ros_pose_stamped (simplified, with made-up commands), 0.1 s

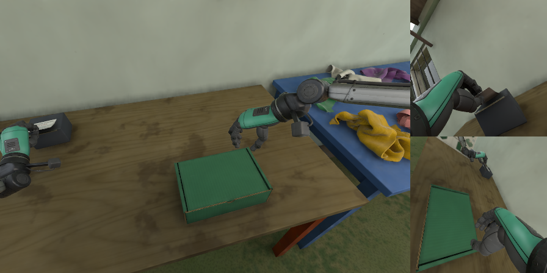R 486 -117 935, 1 4 -100, 33 94 4, 30, tips 15 25 124, 21 69 125, 4 70 126, -12 70 121, -27 72 109. L 596 592 888, 81 34 -47, -44 -18 -88, 0, tips 15 -42 123, 21 -53 125, 4 -53 125, -12 -50 121, -28 -51 109. Base. Head 0 40. Camera 124 0 1334, 71 0 -71, 0 -100 0
right_pose: {position: {x: 0.4860, y: -0.1171, z: 0.9354}, orientation: {x: 0.169, y: 0.985, z: 0.018, w: 0.004}}
right_gripper: {position: 0.0296}
right_thumb: {thumb_x: 0.0148, thumb_y: 0.0247, thumb_z: 0.1241}
right_index: {index_x: 0.0209, index_y: 0.0688, index_z: 0.1252}
right_middle: {middle_x: 0.0039, middle_y: 0.0698, middle_z: 0.1255}
right_ring: {ring_x: -0.0123, ring_y: 0.0698, ring_z: 0.1214}
right_little: {little_x: -0.0274, little_y: 0.0721, little_z: 0.1091}
left_pose: {position: {x: 0.5960, y: 0.5922, z: 0.8881}, orientation: {x: -0.714, y: 0.476, z: -0.283, w: 0.429}}
left_gripper: {position: 0.0000}
left_thumb: {thumb_x: 0.0155, thumb_y: -0.0417, thumb_z: 0.1231}
left_index: {index_x: 0.0207, index_y: -0.0531, index_z: 0.1249}
left_middle: {middle_x: 0.0041, middle_y: -0.0535, middle_z: 0.1246}
left_ring: {ring_x: -0.0120, ring_y: -0.0505, ring_z: 0.1207}
left_little: {little_x: -0.0281, little_y: -0.0510, little_z: 0.1094}
base: {forward: 0.0000, left: 0.0000, turn_left: 0.000}
head: {pan: -0.001, tilt: 0.697}

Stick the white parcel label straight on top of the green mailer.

right_pose: {position: {x: 0.4862, y: -0.1169, z: 0.9352}, orientation: {x: 0.169, y: 0.985, z: 0.018, w: 0.004}}
right_gripper: {position: 0.0298}
right_thumb: {thumb_x: 0.0149, thumb_y: 0.0250, thumb_z: 0.1242}
right_index: {index_x: 0.0209, index_y: 0.0690, index_z: 0.1252}
right_middle: {middle_x: 0.0039, middle_y: 0.0699, middle_z: 0.1250}
right_ring: {ring_x: -0.0124, ring_y: 0.0702, ring_z: 0.1214}
right_little: {little_x: -0.0274, little_y: 0.0715, little_z: 0.1091}
left_pose: {position: {x: 0.5892, y: 0.5903, z: 0.9097}, orientation: {x: -0.714, y: 0.476, z: -0.283, w: 0.429}}
left_thumb: {thumb_x: 0.0164, thumb_y: -0.0495, thumb_z: 0.1206}
left_index: {index_x: 0.0202, index_y: -0.0474, index_z: 0.1228}
left_middle: {middle_x: 0.0042, middle_y: -0.0513, middle_z: 0.1235}
left_ring: {ring_x: -0.0118, ring_y: -0.0509, ring_z: 0.1209}
left_little: {little_x: -0.0280, little_y: -0.0510, little_z: 0.1094}
base: {forward: 0.0002, left: 0.0002, turn_left: 0.000}
head: {pan: 0.001, tilt: 0.698}
